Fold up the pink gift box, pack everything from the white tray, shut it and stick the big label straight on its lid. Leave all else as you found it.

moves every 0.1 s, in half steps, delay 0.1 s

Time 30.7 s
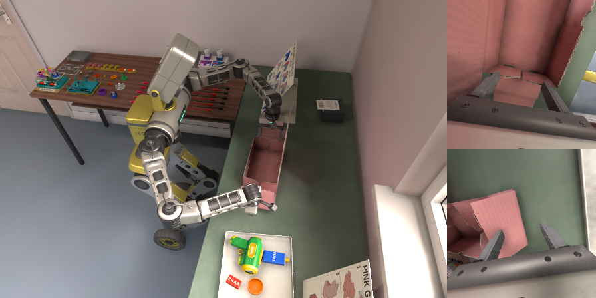C548 R517783421511592538476540412075e442730382 L541775507498599489404501526087e510720578

R513500538537500490500e490512497
R512504533536500491500
R510504520522500496500
hold
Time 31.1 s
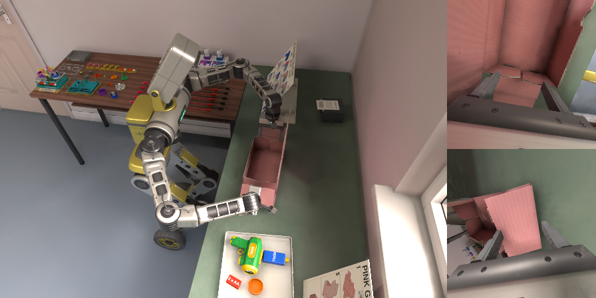C548 R519782429517578560479563425080e440733381 L541775507498599489404501526086e510720577

R504504502500500500500
hold
hold
R504508499503500500500
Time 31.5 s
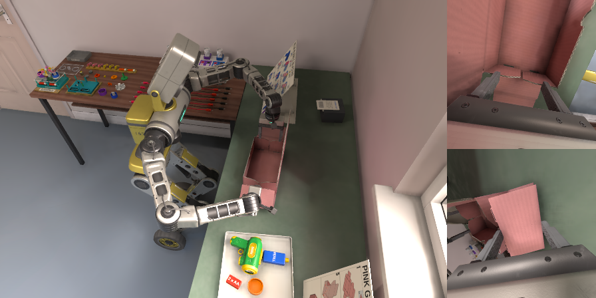C548 R519782429517577561479563426080e439734381 L541775507498599489404501526086e510720577

R505512496504500499500
R506512498504500499500
R506508501507500500510
R505506504507500500500
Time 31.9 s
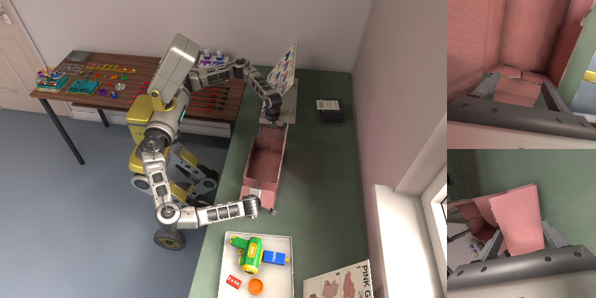C548 R519784429518575563480566428084e439735381 L541775507498599489404501526086e510720577

R505506504506500498500
R504506505510500497500
R505510506518500497500
R506512508519500496500
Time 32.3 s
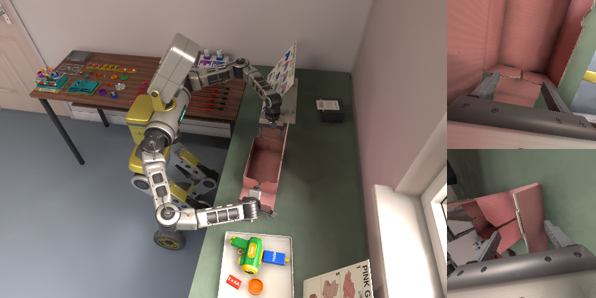C548 R519784429519570568481571432090e439736381 L541775507498599489404501526086e510720577

R507512510519500496500
R504510509515500496500
R504508509507500500485
hold
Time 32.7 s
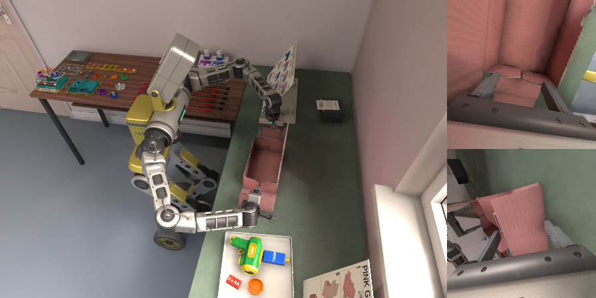C548 R519785430521562575483578440089e438739381 L541775507498599489404501526086e510720577

R505500514503498500500
R505498514496498501500
R505494514490498503500
R505496514492498503500
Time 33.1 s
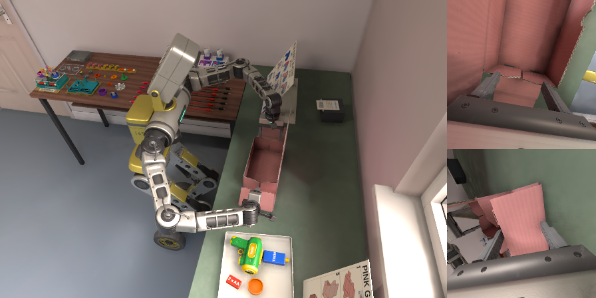C548 R520785430521565573483576437077e438739381 L541775507498599489404501526086e510720577

hold
hold
hold
R497476490488500504497
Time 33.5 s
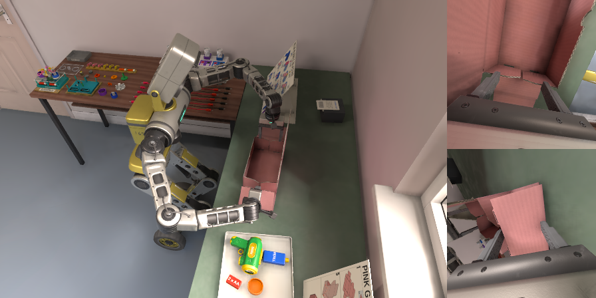C548 R520784431520568571482574435077e439737381 L541775507498599489404501526086e510720577

R491448467473500508500
R487438445466500511488
R484446432466500511476
R481464422466500511500e494464495
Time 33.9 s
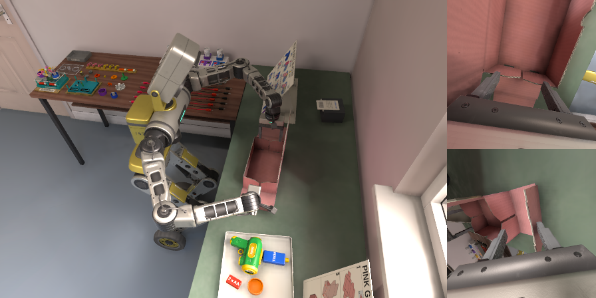C548 R517774423516581557479559422051e438732380 L541775507498599489404501526086e510720577

R481486417464500512495
R481508417464500512500
R483522428466500511500
R491518454478500507500
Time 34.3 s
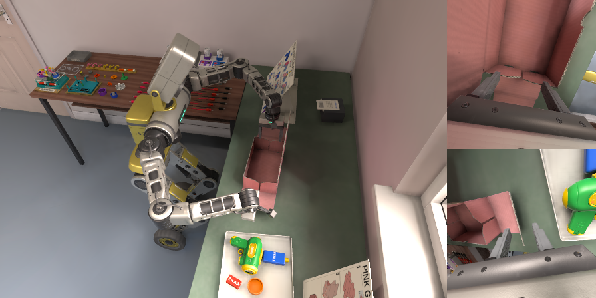C548 R512771406510594534475535410045e436726380 L541775507498599489404501526086e510720577

hold
R503504498
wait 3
R506504501
R508506501
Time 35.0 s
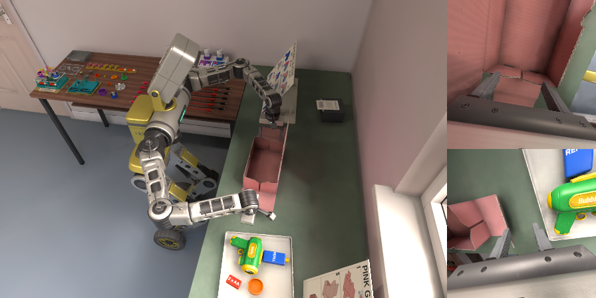C548 R511772402508596527474528408045e436726380 L541775507498599489404501526086e510720577

hold
hold
R504508499498500501500
R504534499492500503500
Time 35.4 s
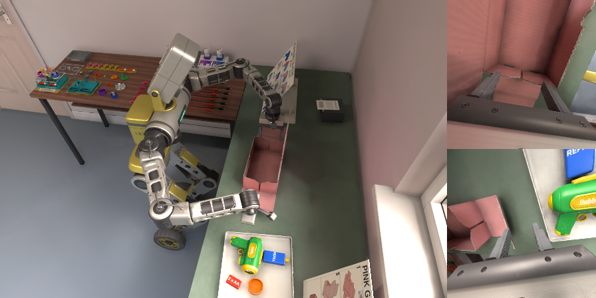C548 R512773402508596527474528408045e437726380 L541775507498599489404501526086e510720577

R505558504485500506500
R510548517485500506500
R515522534490500503507
R515508544
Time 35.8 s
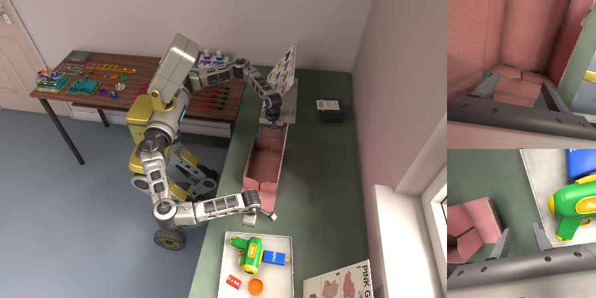C548 R513781403505598519474520406045e439728381 L541775507498599489404501526086e510720578

R516506548503500500512e519494506
R517512550513500498500
R519522553521500494506
R518532554528500494500
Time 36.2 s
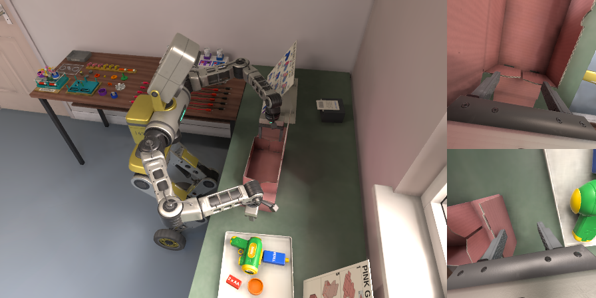C548 R515782413506598521474522406064e443727382 L541775507498599489404501526086e510720577

R518534554532498493500
R515536546533500491500
R514536539527500492500
R511524529516500495500
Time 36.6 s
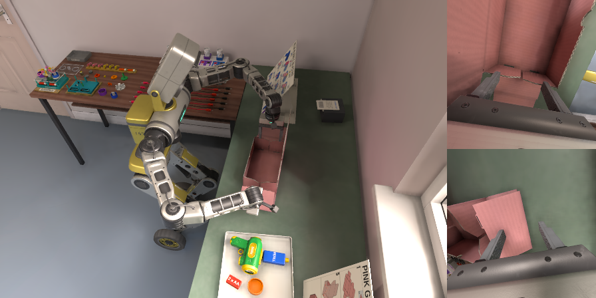C548 R518789424511590542476543413069e443733382 L541775507498599489404501526086e510720577

R511510524
R509508526
R510506527503498500500
R508492517512498499500
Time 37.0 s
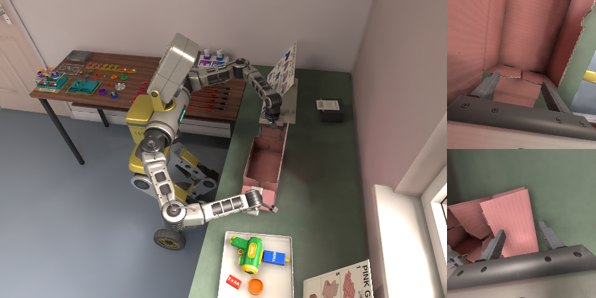C548 R520791429513587547476549416069e444735383 L541775507498599489404501526086e510720577

R506478511521500494500
R506462511527500492500
R506456515525500494500
R506470515518498497500
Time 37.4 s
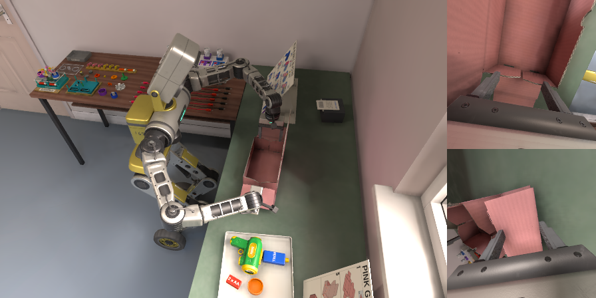C548 R520786431516581557478559422071e442736382 L541775507498599489404501526087e510720577

R506490511509498498500
hold
hold
R507490520498500501491
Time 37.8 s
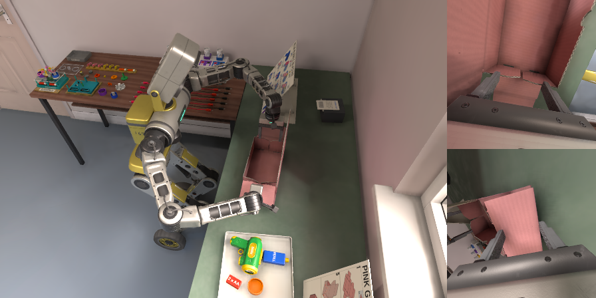C548 R520782431517576563480565427071e441736382 L541775507497599489404500526086e510720577

R508478534492500503486
R514474552482500506500e537476513
R516480555473500508500e549466519
R513488538481500504500e536478515
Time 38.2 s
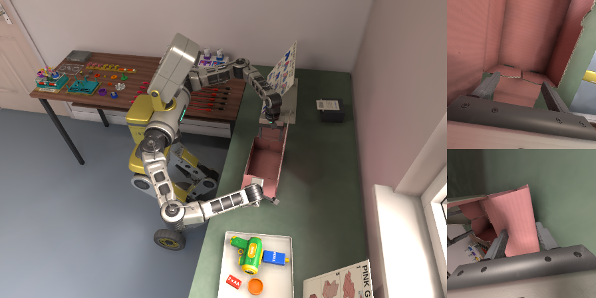C548 R521778437516581557478559422058e445733383 L541775507498599489404501526086e510720577

R508498514492500503500
hold
hold
R512502526485500504500
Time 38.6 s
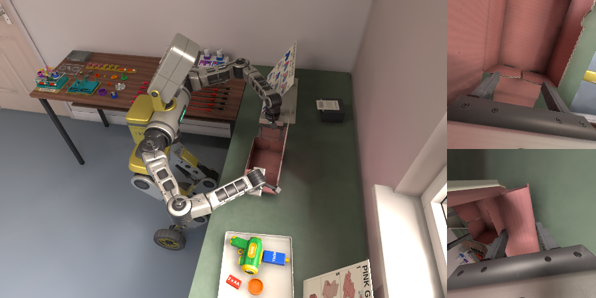C548 R523776442514586549477551417058e450730385 L541775507498599489404501526086e510720578

R517502550470500510500
R518508554461500511497
R513518538461500511497
R508530517462502503500
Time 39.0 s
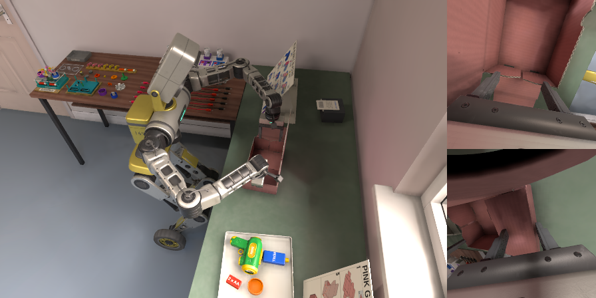C548 R525776449509594533475535410055e460726391 L541775507498599489404501526086e510720577

R505544504464502495495
R502554493467502492500e516496515
R503556488470502490500e516500515
R504552482472502489500e509500508
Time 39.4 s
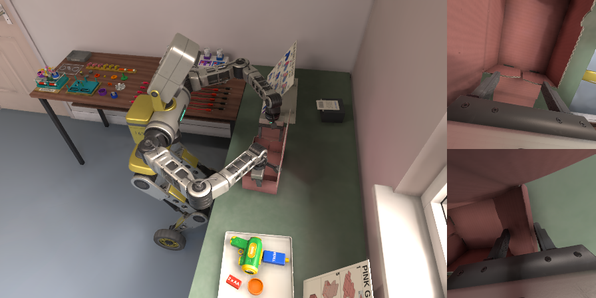C548 R525783451511599507474510404050e467724398 L541775507497599489404501526086e510720577

R503546480474500489492
R502530479479500496500
R498518477486502501485
R498512474
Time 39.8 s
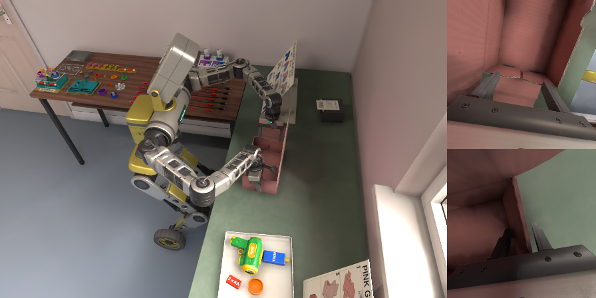C548 R525790448519598490474495404043e469724399 L541775507497599489404501526086e510720577

R494508465495502504492
R496506468
R496508471
R496514475
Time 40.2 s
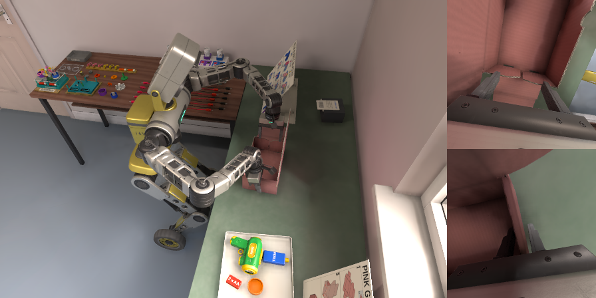C548 R525792446519598489474494404027e468724398 L541775507497599488404500526086e510720577

R498522477
R497530480494502505506
R498536481
R498540481
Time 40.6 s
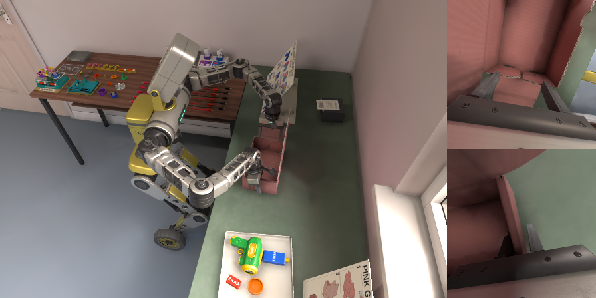C548 R524792445519598489473494404024e468725398 L541775507497599488404501526086e510720577

R498540481495500504500
hold
hold
hold
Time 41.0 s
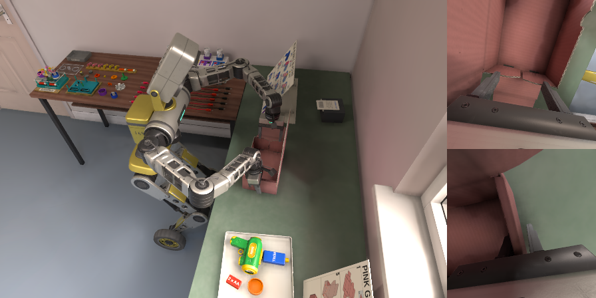C548 R524793445519598488473493404023e468725399 L541775507497599488404501526086e510720577

hold
R500536483
hold
R500536483498500501510
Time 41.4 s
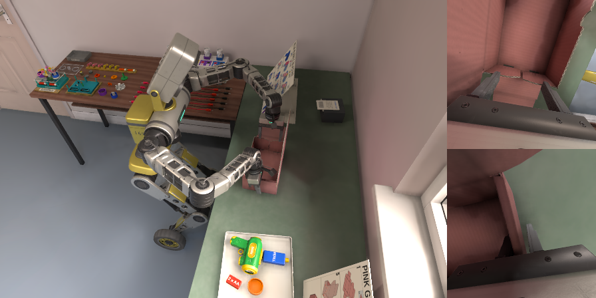C548 R524793445518598487473492404022e468725399 L541775507497599488404501526086e510720577

R501540484
R501544484498500501490
hold
hold
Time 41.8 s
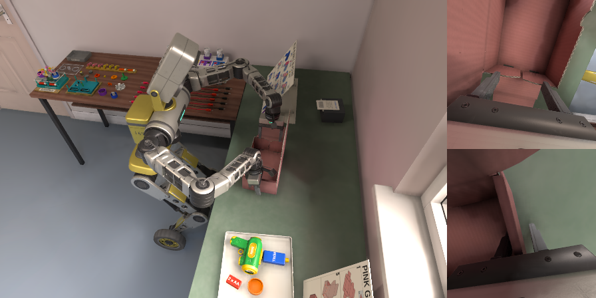C548 R524793445518598487473492404027e468726399 L541775507497599489404500526086e510720577

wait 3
R500546483
R501550482
R501552482
hold
hold
R503520488
R503494490
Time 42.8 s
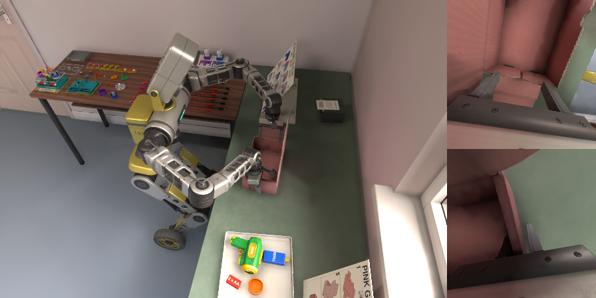C548 R524794445518598488474493404023e468726399 L541775507497599488404500526086e510720577

R502488486
R501492482e492488493
R501500482
R502504483 L504542502503500500500
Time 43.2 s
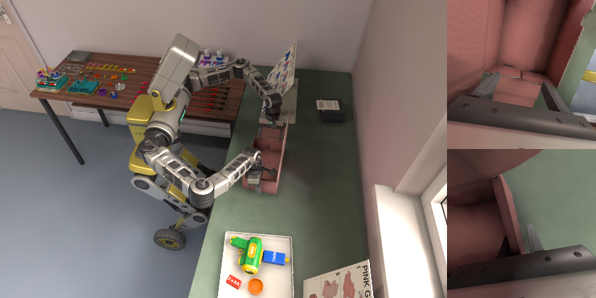C548 R524792445517598488474492404024e468725398 L541775507497599489404500526086e510720577

R502512483
R502520483497502500507
R502526483496502501500
R502534483
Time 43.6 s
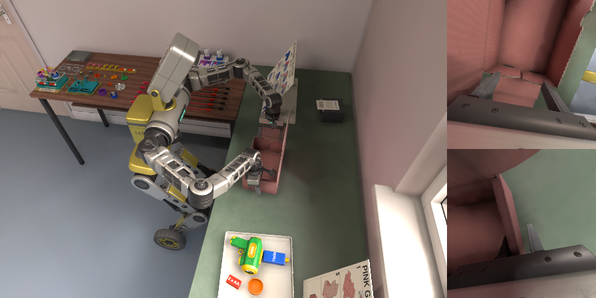C548 R524792444518598489474494404024e467725398 L541775507497599488404500526086e510720577

R501536482
R501538482
hold
hold
hold
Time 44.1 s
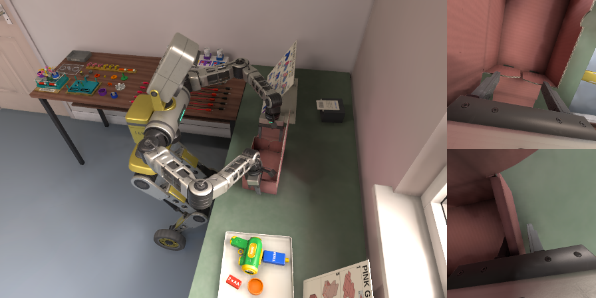C548 R524793445519598489474494404024e467725398 L541775507497599488404500526086e510720577

R500540483
R500544483
R500546483
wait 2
R501548482
R501552482
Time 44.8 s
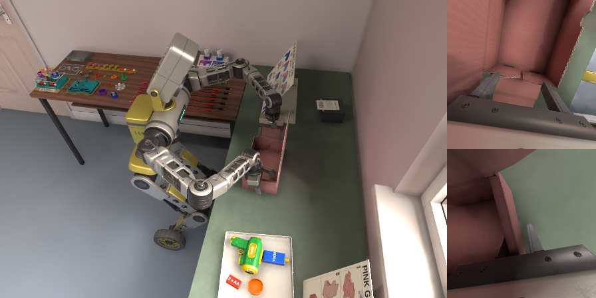C548 R524793445519598490474495404024e467726398 L541775507497599488404500526086e510720577

hold
hold
R506524491
R509500498494502502512
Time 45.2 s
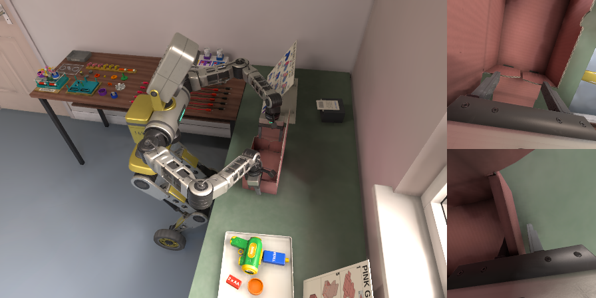C548 R524794445519598489474494404024e467726398 L541775507497599488404500526086e510720577

R512486506504502499500
R513478510512502496500
R507482510510500497500
R505488504e495488496
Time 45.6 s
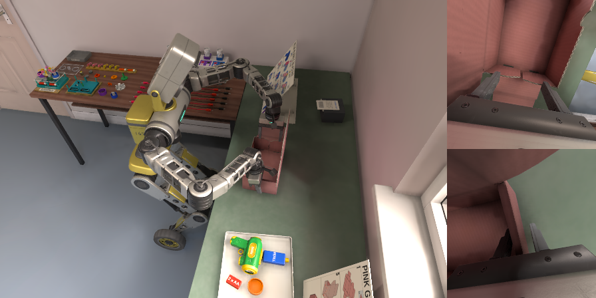C548 R525790446520598494473500404035e467726397 L541775507497599489404500526086e510720577

Re500488500 Le502514496
hold
hold
hold
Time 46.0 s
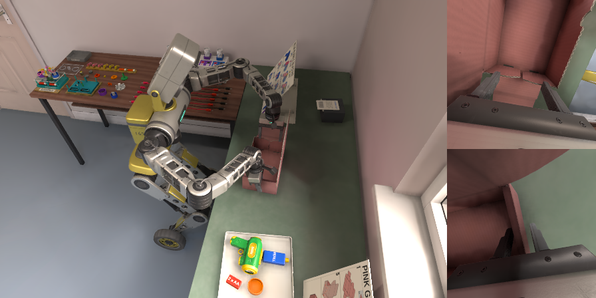C548 R525788446520598495474500403035e466724397 L541775507497599489404500526086e510720577

hold
hold
R502518499500502500485 L503504508503500500460
R502530499500502500472 L502472516503494500460
R499524498 L501464532506470501460
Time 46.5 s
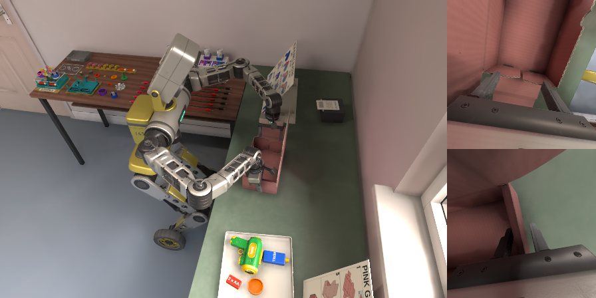C548 R525790446520598495473500404029e466724397 L541775508497599489404500526086e510720578

R498512497 L497476547507446500460
R492514483 L499498558508432501460e483484545
R485514464 L498504564507430502483
R482514449 L495506564507430502500
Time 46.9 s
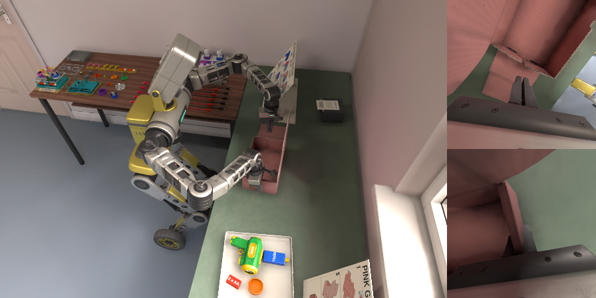C548 R525792446520598495473501404009e466725396 L541770517499600493400499493002e508716585

R482514446 L495508564508430501500
R482514446 L497512560508430501500
R481514444 L501520552507430502500
R481514444 L515544534506430501500e496508511
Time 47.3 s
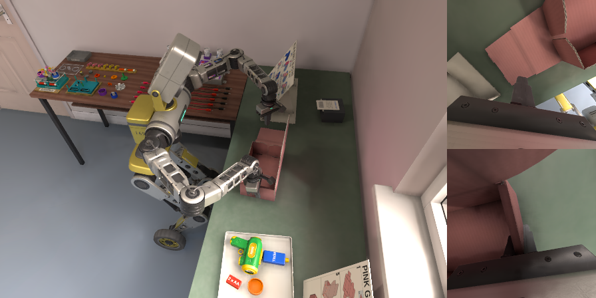C548 R522792436520598496473501404009e459726390 L540771531501600498417500444000e503716594

R482516449 L529570516504430499500
R487524465 L540586503504430499500
R493532480 L539584499503434500500
L525554496502458499500
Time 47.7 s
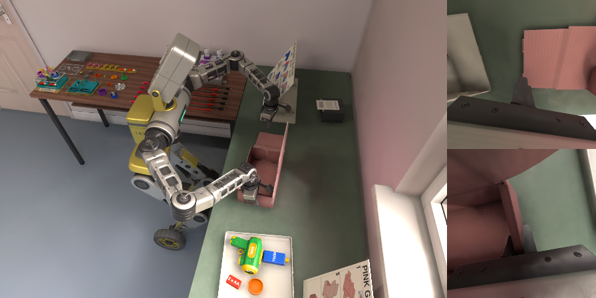C548 R520792428521598496473502404010e452726386 L545784536500600502456502410000e504720593

hold
hold
R494532489
L502502499
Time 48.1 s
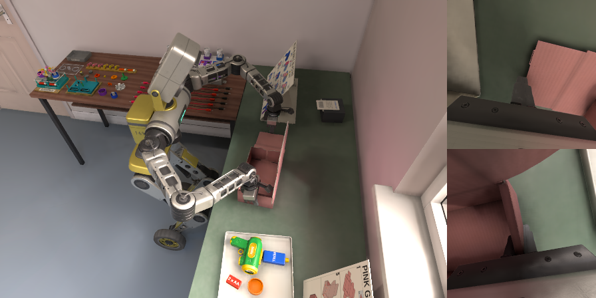C548 R520792428521598496473502404010e452726386 L548791535501600502474503404000e506723591

hold
R493532488 L500502497
L500500497
hold
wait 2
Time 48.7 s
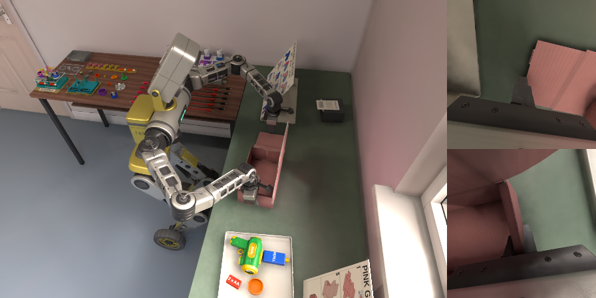C548 R520792428521598496473502404010e452726386 L548791535501600502473502404000e506723591

L512514499
L520528500500502500500
L514532499
L506524498
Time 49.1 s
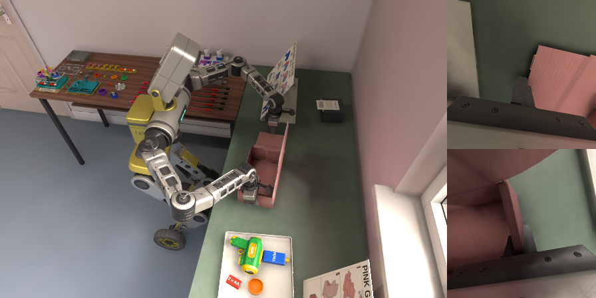C548 R520792428521598496473502404010e452726386 L550794536501600502472502404000e506725590

L500514493
L498506487
L497504482501502502500
L497502482
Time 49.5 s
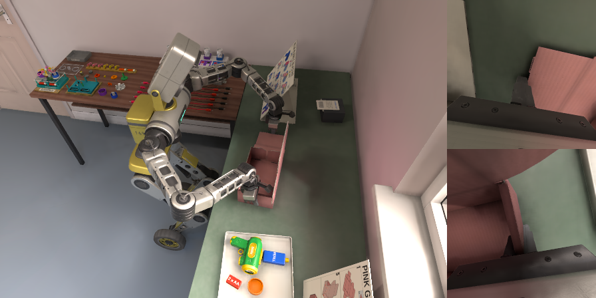C548 R520792428521598496473502404010e452726386 L550796535501600503472503404000e507726589

Re502508499 L496494481e504490492
L496484481
L495466476
L494454475
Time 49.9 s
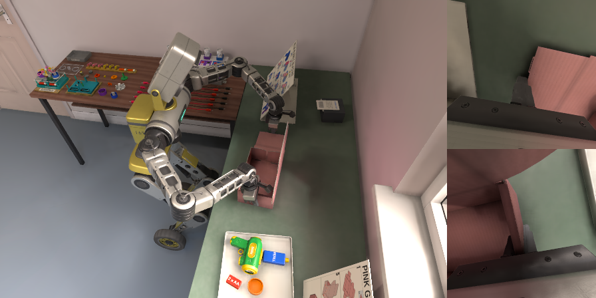C548 R520792428521598495473501404010e452726386 L550794534501600504472504404000e507725588

L495446476
L496446478497500500516
L495450474496500501500
L493458468492500503526
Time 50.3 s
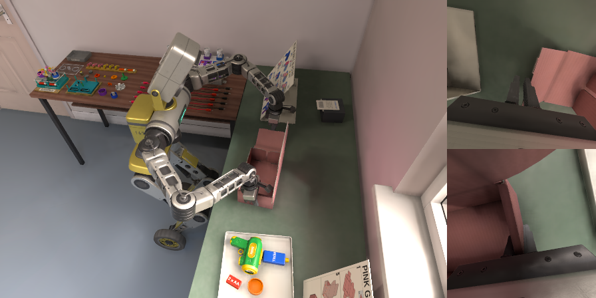C548 R520792428521598495473501404010e452726386 L549783531501600503472503404015e507721587

L492482466482500506500
L491508462472500509524e495512514
Re499506498 L487528452464498512500
L485534439461498511510
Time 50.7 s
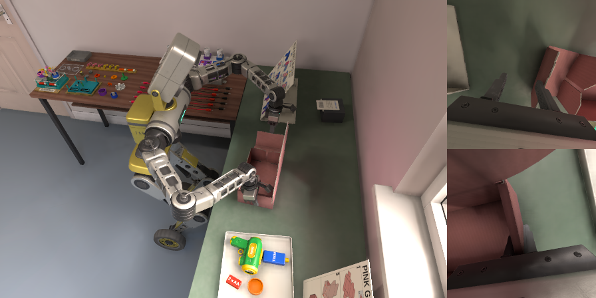C548 R520792428521598494473500404010e452726386 L547780524496599487472487405059e507720588

L483536438463500510500
L484538442466500511500
L487538452468500511500
L490536460473500508500
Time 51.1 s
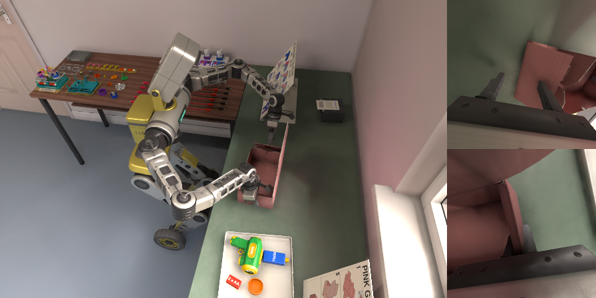C548 R520792428521598494473500404010e452725387 L543787511488591461475459412069e506729590

L493522468484500505500
L494508472
R494530492 L492506473
L495502476
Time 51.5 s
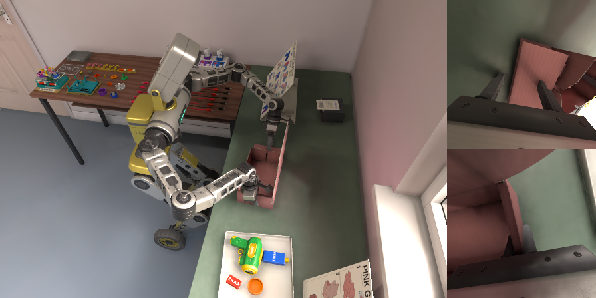C548 R520792428521598495473501404009e452725386 L541791506486587452476450417070e506734589

L497490482491500504500
L500474490482500506500
L501460494476500508500
L499454488476500508493
